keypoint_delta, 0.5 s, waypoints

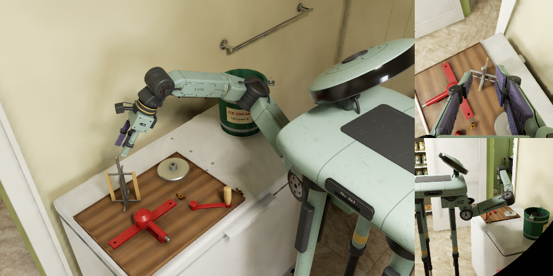R -293 819 1002, -53 84 -14, -25 0 97, 39. Base. Camera 1067, -3 62 78, 100 4 0

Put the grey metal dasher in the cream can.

R471556492499500500499500500 B500500500
